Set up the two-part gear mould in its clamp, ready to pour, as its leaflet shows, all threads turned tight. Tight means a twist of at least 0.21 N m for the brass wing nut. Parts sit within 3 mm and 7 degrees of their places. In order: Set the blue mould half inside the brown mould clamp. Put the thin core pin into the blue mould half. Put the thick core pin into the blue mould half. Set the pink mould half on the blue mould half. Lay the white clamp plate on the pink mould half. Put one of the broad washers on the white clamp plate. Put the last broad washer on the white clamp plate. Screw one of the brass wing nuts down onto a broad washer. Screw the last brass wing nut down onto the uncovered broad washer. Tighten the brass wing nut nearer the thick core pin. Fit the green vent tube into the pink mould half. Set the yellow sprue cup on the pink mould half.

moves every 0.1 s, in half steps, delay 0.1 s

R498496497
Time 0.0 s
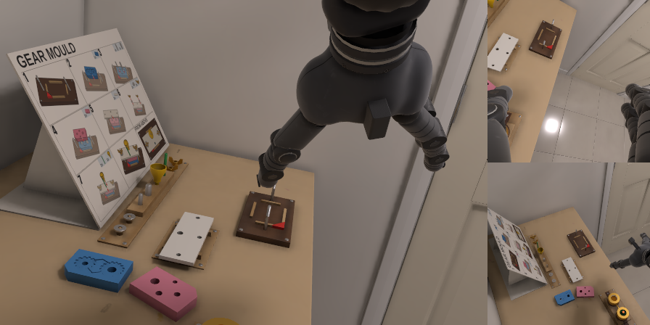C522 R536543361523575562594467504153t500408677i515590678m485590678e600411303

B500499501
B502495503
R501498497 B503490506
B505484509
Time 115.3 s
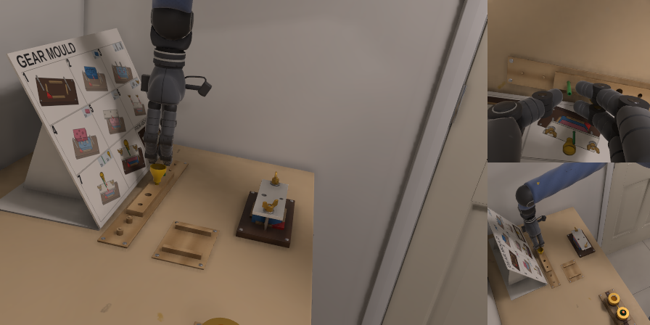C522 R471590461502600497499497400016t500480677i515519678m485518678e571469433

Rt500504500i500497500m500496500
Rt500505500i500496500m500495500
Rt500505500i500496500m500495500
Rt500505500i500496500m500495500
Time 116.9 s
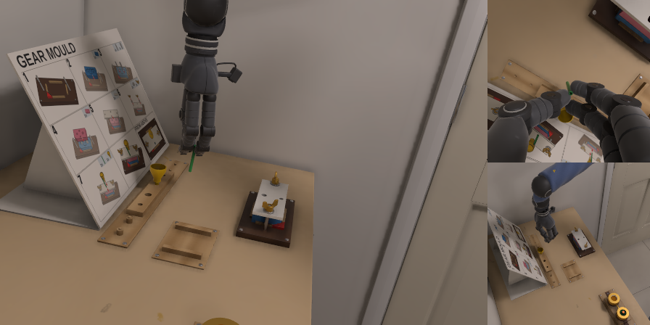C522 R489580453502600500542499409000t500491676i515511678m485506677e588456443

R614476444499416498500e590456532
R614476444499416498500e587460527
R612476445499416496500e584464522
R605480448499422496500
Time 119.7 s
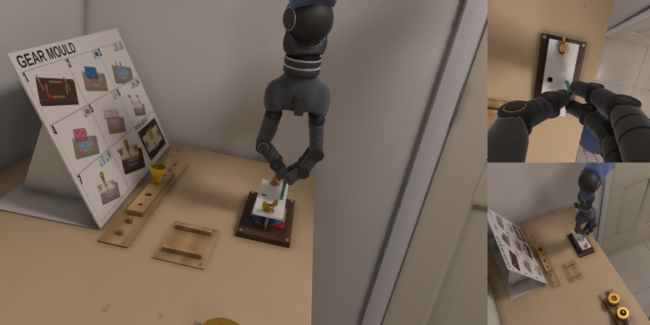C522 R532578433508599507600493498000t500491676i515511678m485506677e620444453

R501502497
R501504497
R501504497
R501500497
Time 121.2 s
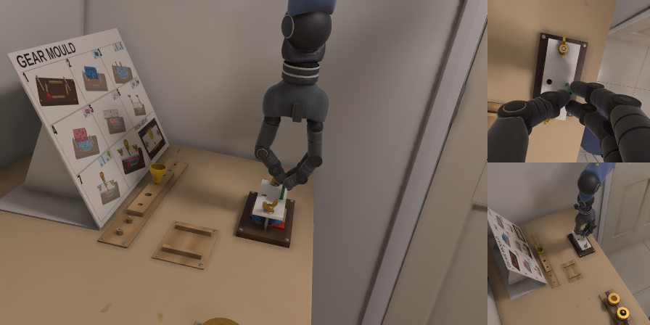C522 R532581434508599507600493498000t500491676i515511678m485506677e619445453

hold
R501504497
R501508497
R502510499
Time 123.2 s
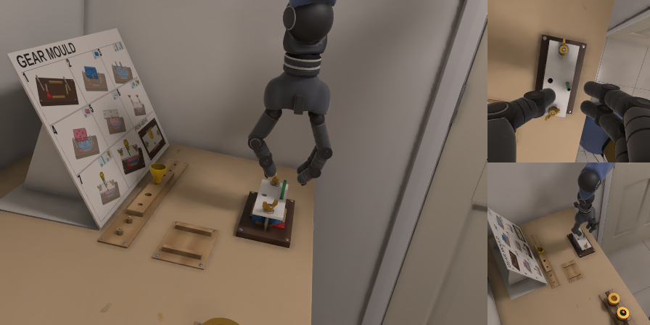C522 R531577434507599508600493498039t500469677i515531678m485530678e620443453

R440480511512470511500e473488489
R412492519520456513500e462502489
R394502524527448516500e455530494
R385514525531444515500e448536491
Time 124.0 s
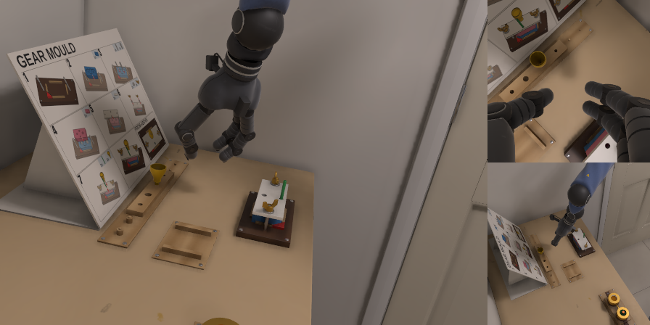C522 R492578444478591536580496559042t500467677i515532678m485532678e603449448

R402522521538456506500e451552487
R427526517529468505500e468560495
R456528510519480504500e478542495
R481516503512490504500e489524498
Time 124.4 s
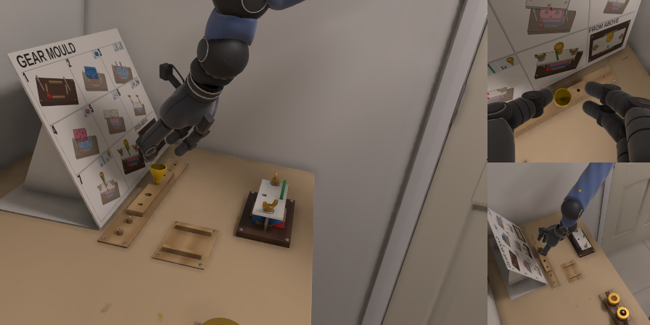C522 R473583449465581547562482577042t500467677i515532678m485532678e592456445

Re498514501
hold
hold
hold
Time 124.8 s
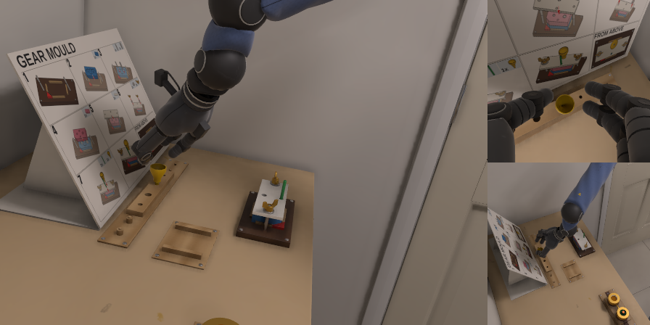C522 R471585449462578549560480578042t500467677i515532678m485532678e590459444

hold
R502498499
R502498499
R501498497
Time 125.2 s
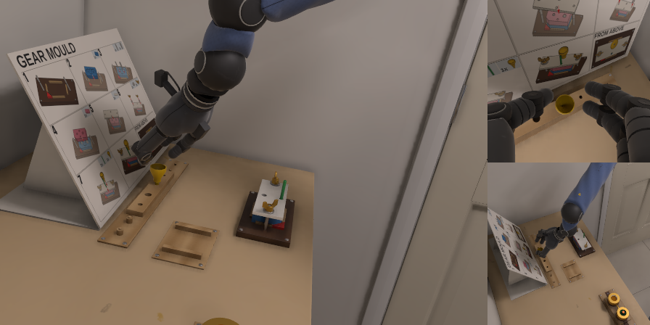C522 R471585449462578549560480578042t500467677i515532678m485532678e590459444

hold
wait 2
R501506497
R501516497498500501500
R501526497
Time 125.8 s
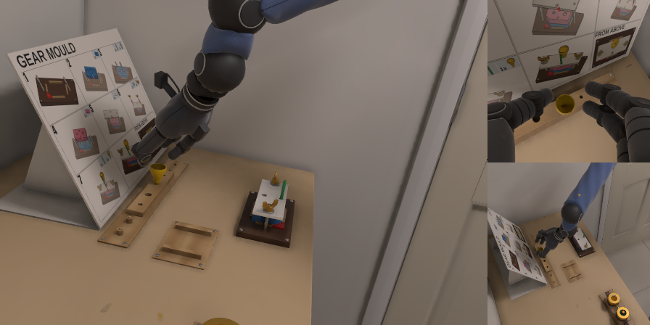C522 R471586449462578549560480578042t500467677i515532678m485532678e590459444

R501526497
R501516497
hold
hold
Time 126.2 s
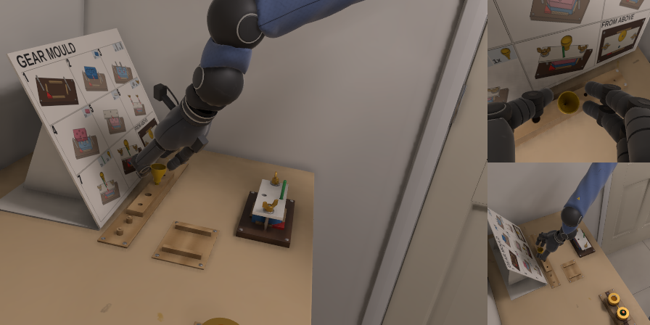C522 R471591449462579549560481578042t500467677i515532678m485532678e590463445

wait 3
R501496497
hold
hold
Rt500505500i500495500m500494500
hold
Rt500505500i500495500m500494500
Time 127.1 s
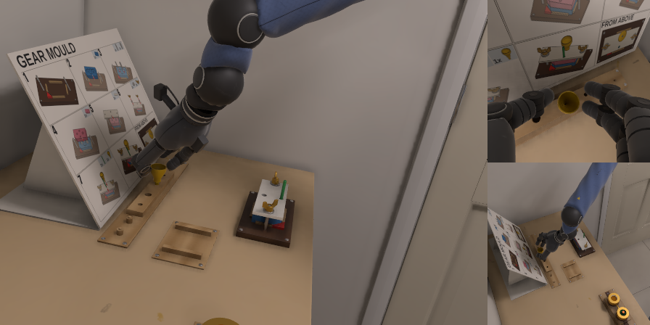C522 R471591449462579549560481578038t500469677i515530678m485529678e590463445

Rt500505500i500495500m500494500
Rt500505500i500495500
Rt500503499i500498499m500497499
Rt500503499i500498499m500496499
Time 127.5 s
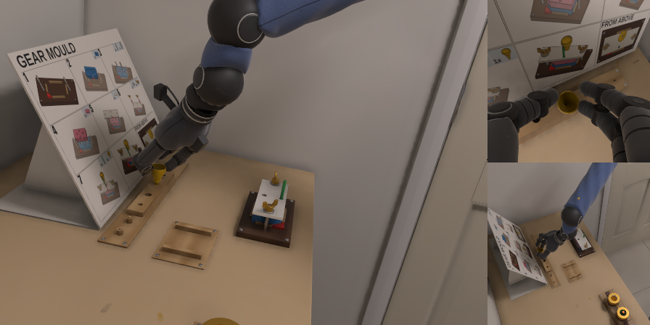C522 R471591449462579549560481578027t500475677i515524678m485524679e590463445

Rt500504499i500497500m500495499
R501488497i500498500
R501474497i500498500
R507466496m500495498
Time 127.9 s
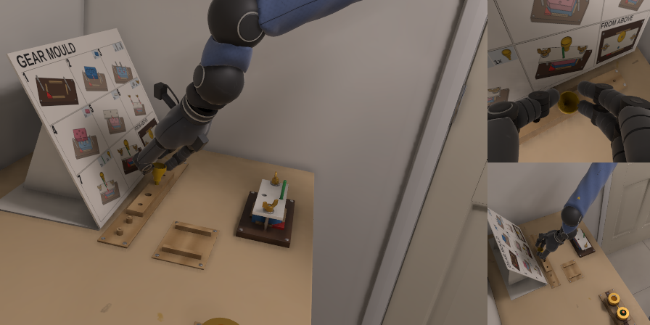C522 R471590449462579549560481578024t500476676i515521678m485523679e590462445

R517470493
R537472488499498498500e527482511
R564472482499496498500e549476520
R592470476500494500500
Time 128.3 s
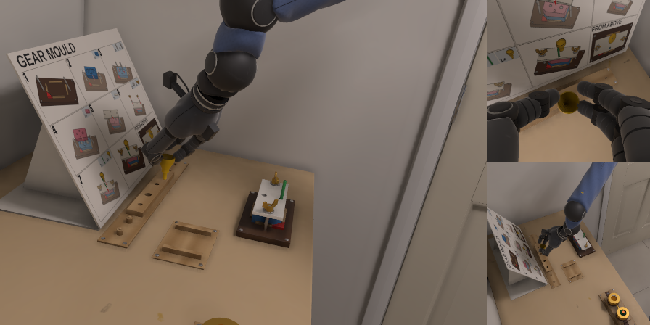C522 R476584448461579548559481578024t500476676i515521677m485523678e594458446

R608470472500494500500m500495499
R613472469502494499500
R613474469502494499500e590484527
R613476469499494498500e605508532
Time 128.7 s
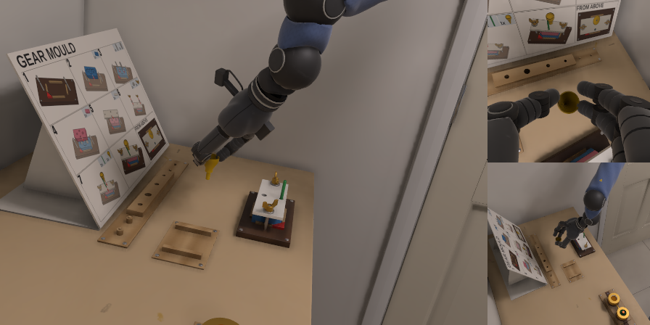C522 R499579442459578547555481581024t500476676i515521677m485523678e611453453

R610480471499494498500e613530534
R594490476e593532525
R567502482502496499500e562520514
R537510488
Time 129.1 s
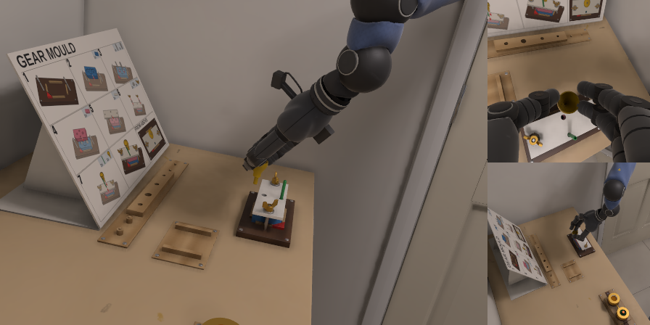C522 R520575437457578545552481583024t500476676i515521677m485523678e633456459

R514510493m500496499
R502506496
R499502498
R501500497
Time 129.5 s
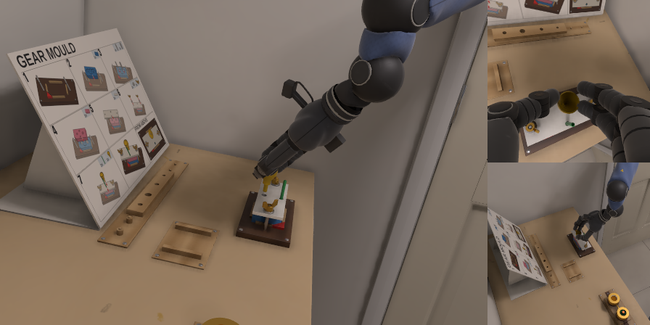C522 R524578436457578545551480584024t500476676i515521677m485523679e636457459

hold
hold
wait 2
R499496496
R499498496
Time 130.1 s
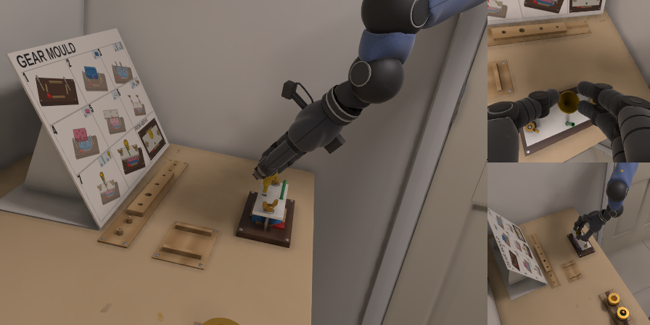C522 R524578436457579545551480583024t500476676i515521677m485523679e636458459

R499500496
hold
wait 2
R501498497
R501500497
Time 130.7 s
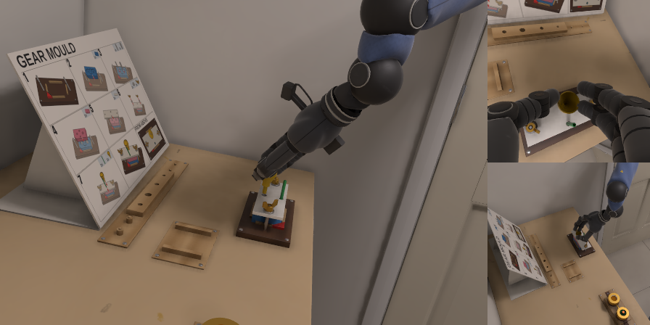C522 R523579436457579545551480584024t500476676i515521677m485523679e636458459

R501504497
R501506497
R502504496
R501502494
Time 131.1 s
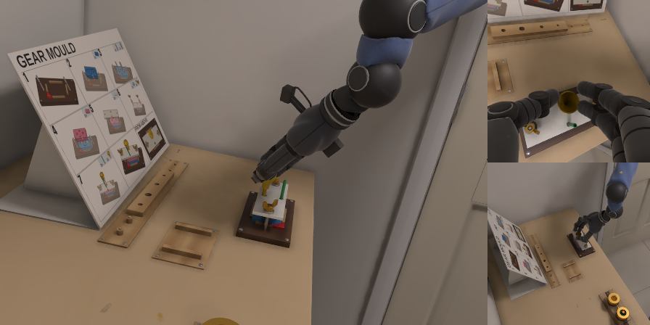C522 R523580436457579545551480583024t500476676i515521677m485523679e635459460

R499504496
R501508497e510528505
R501510497e516536506
R503510498e516534506
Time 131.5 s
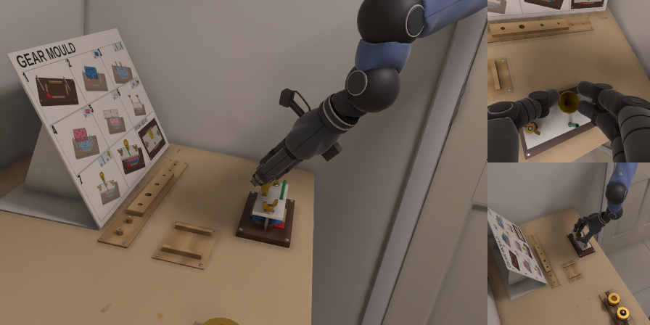C522 R523582436457579545551480583024t500476676i515521677m485523679e635461460

R501504497
hold
hold
hold
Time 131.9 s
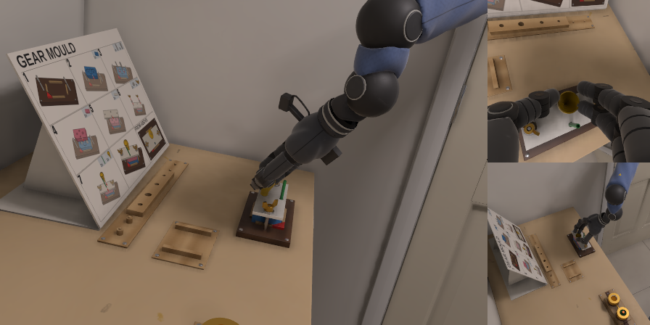C522 R523583436457579545551480584024t500476676i515521677m485523679e636465460

Rt500501500m500498499
R501496497t500501500m500499500
Rt500498500i500502500m500502500
Rt500497500i500503500m500503500
